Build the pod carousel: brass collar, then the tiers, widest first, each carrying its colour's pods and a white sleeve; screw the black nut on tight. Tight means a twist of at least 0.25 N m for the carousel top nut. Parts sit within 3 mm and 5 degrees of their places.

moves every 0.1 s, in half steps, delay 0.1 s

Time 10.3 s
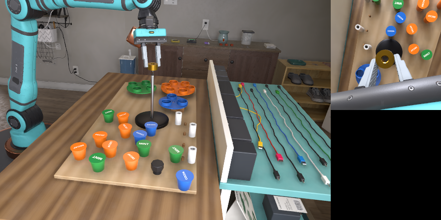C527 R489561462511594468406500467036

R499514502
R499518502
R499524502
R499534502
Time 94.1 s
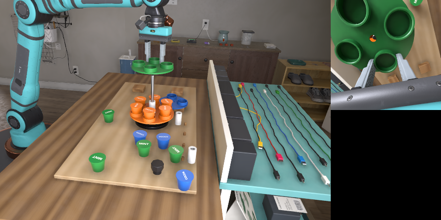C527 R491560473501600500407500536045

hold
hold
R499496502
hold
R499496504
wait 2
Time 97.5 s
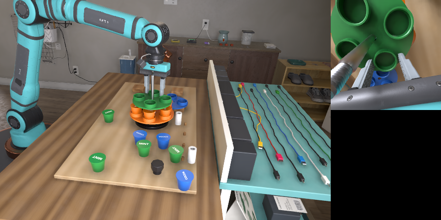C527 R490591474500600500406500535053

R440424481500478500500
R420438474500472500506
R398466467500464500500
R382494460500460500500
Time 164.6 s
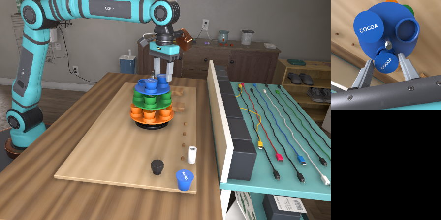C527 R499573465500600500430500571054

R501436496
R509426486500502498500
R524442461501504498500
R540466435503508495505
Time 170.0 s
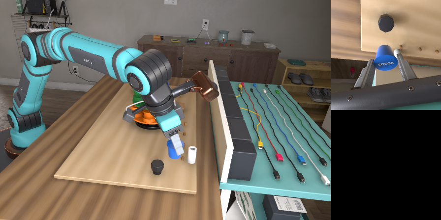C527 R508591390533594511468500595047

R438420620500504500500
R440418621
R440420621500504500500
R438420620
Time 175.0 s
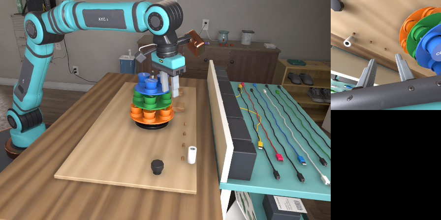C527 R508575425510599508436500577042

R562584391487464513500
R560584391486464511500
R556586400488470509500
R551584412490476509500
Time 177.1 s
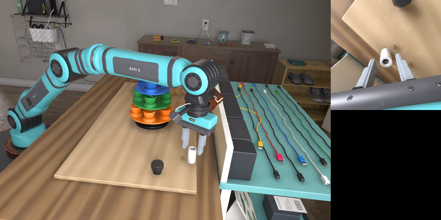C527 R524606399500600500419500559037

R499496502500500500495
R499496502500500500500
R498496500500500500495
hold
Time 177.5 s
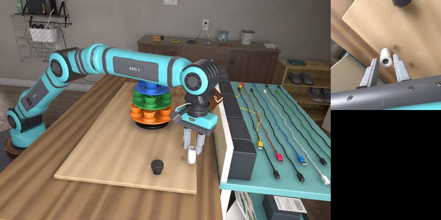C527 R524606399500600500419500559027

R497496503500500500495
hold
R499498502500500500495
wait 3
R497480505
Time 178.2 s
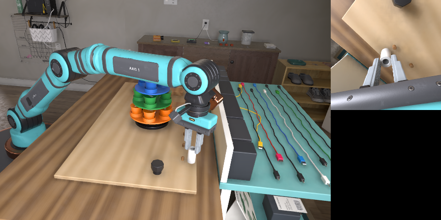C527 R524606399500600500419500559024

R496460509
R492430527
R487406548
R482392572
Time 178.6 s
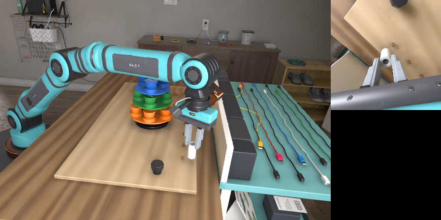C527 R523599402500600500419500559024

R478384588
R476382598
R474382605
R470386608
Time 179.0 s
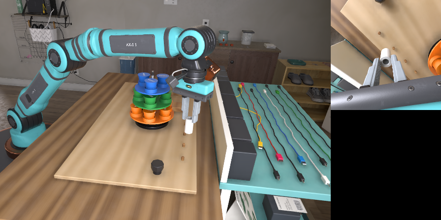C527 R520582415500600500419500559024

R464388609
R457392611
R449398613
R436404612
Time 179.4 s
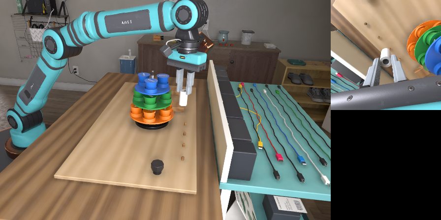C527 R514566431500600500419500559024

R426412612
R415422611
R407432609
R406444605
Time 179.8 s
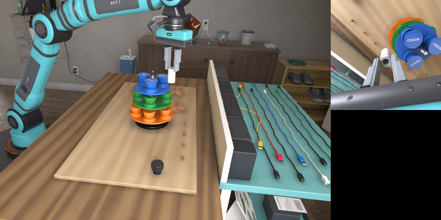C527 R503555447500600500419500559024

R409458594
R429480574
R451500553
R472508529
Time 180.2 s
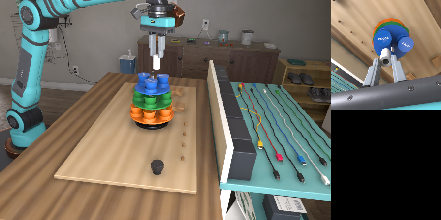C527 R491550459500600500419500559024

hold
hold
R495498503
hold
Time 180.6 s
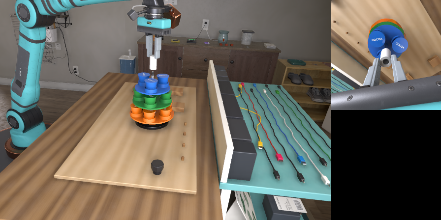C527 R489551461500600500419500559024

R497496503
hold
R499502502
R499510504
R497516505
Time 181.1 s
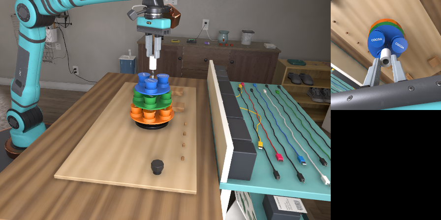C527 R489552461500600500419500559024

R497520505
R497526503
R499534502
R499546502
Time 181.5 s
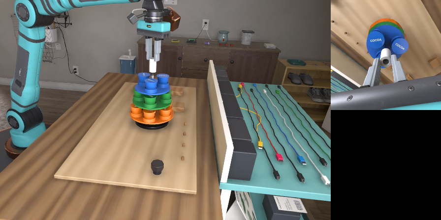C527 R489555461500600500419500559024

R499558502
R497562503
R499558502
R498544500
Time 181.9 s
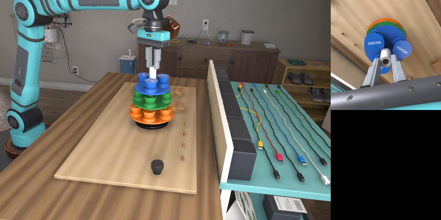C527 R489564461500600500419500559024

R499530502500500500510
R499516502
hold
hold
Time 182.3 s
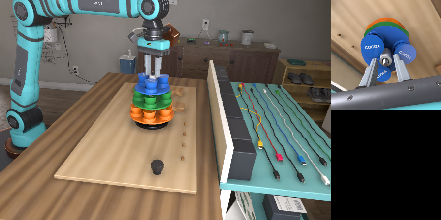C527 R489569461500600500419500559034

hold
hold
R498480499
R499464494
R499448471500496500500
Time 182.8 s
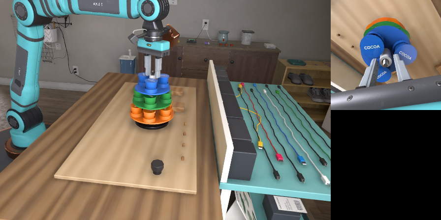C527 R489569461500600500419500559034

R503446444500490500500
R507460408500482500500
R509482383500472500500
R510512368500466500500
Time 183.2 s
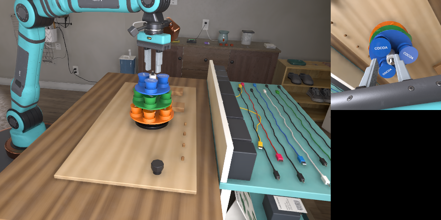C527 R490561452500600500416500554034

R508536362500462500516
R509554364498462500500
R509564366498460500500
R510572370498460499500
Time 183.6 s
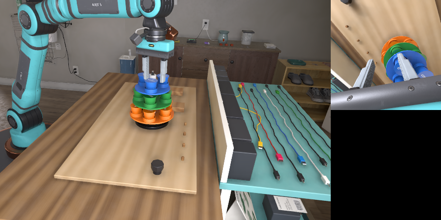C527 R492567432500600501407500537050

R509578373500460498500
R509580373500460500500
R507580373500460500500
R509582374498460500500
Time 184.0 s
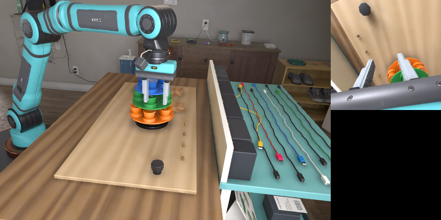C527 R494579413500600501401500517050

R508584379498462500500
R508584389498468500500
R505582402498476500500
R505572427500484500500
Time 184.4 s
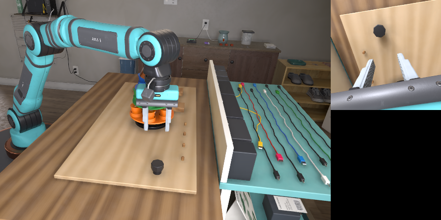C527 R496592394500600501400500497050

R501556451
R500534475
hold
hold
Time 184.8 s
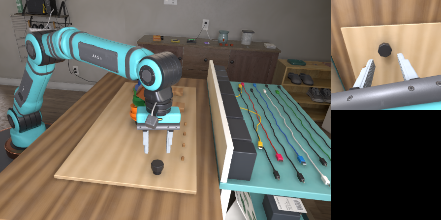C527 R497600386500600501400500492050

hold
hold
R498514499498502499500
R499532496
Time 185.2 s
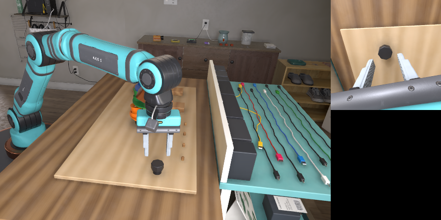C527 R497601386500600501400500492050

R499550496
R500554498
R500546500
R499532502
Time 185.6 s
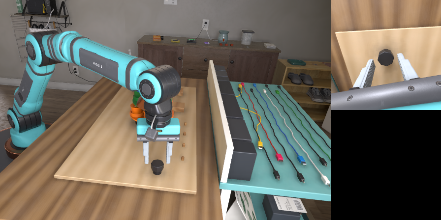C527 R497609385500600500400500493050

R499518502
hold
hold
R499498502498500500494
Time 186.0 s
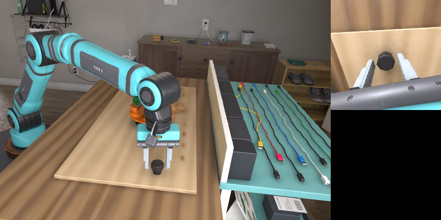C527 R497612385500600500400500493050

hold
R499496502500500500494
hold
R498496500500500500494
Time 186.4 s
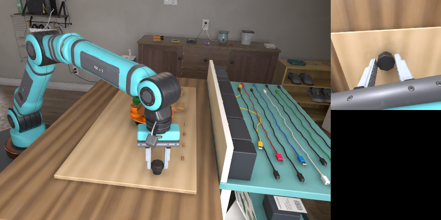C527 R497612385500600499400500493038

hold
R499496502500500500494
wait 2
R497480503
R496462509
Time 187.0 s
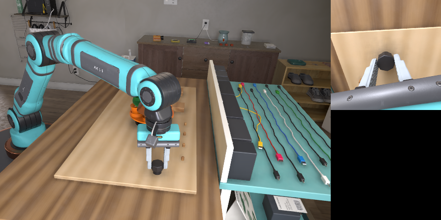C527 R497612385500600500400500493035

R494434528500496500500
R493414549500490500500
R493400574498480500500
R491394591500472500500
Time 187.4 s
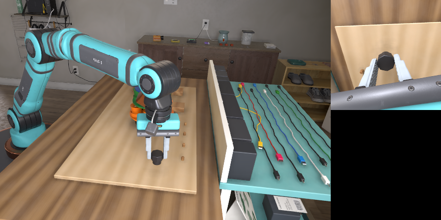C527 R497601391500600500401500489035

R490392605500466500500
R487394610500462500500
R488396614500460500500
R489396616500460500500
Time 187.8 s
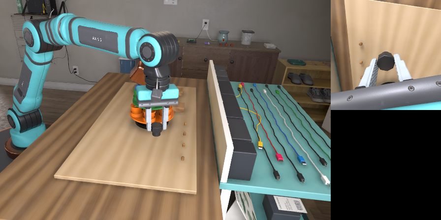C527 R495586406500600499404500471035

R487398616500460500500
R487398616500460500500
R487398616500460500500
R487398616500460500500
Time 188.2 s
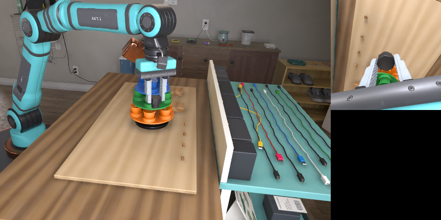C527 R493571423500600499412500452035

R487400618500460500500
R488406622502460500500
R487416626502462500500
R487432628502464500500
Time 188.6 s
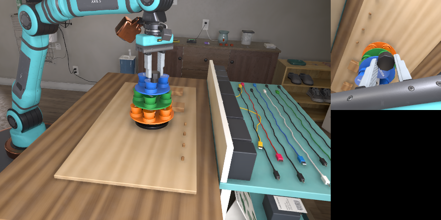C527 R492557441501600500424500435035

R486460623500470500500
R488488612500478500500
R491514584
R493526555
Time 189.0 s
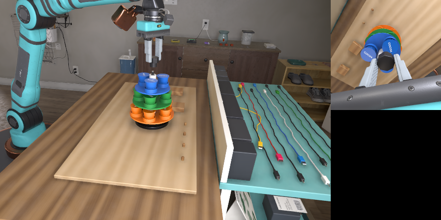C527 R490553458501600499434500425035

R495524530
R497514513
hold
hold
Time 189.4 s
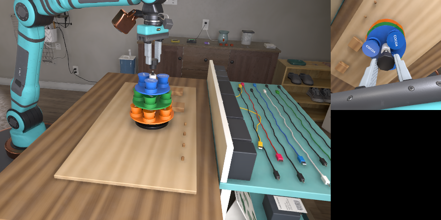C527 R489557461501600500434500425035

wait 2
R497506503500498500500
R497514503
R497520503
R497520503
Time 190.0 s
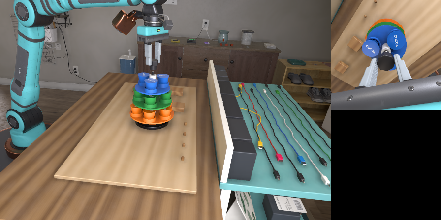C527 R489558461500600500435500424035

R499518502
R497516503
hold
R499504502
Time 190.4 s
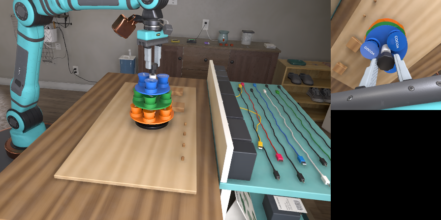C527 R489561461501600500435500424035

hold
hold
R497502503500546502506
R497502503500592502500
R497502503500632502500
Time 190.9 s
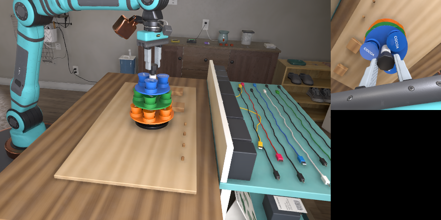C527 R489561461500600500424500435035

R497502503500650500500
R497502503500658500500
R497502503500660500500
R497502503502660500500
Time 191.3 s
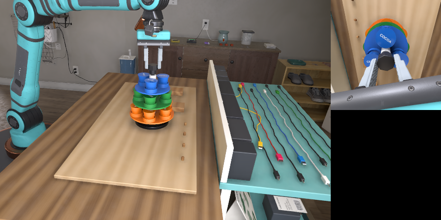C527 R489561461500600499400500508035

R497502503502660500500
R497502503502660500500
R497502503500662500500
R497502503500662500500
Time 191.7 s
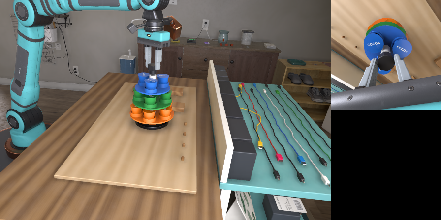C527 R489562461500600500438500578035

R497502503500662500500
R497502505500660500500
R497500505500660500500
R497500505500660500500
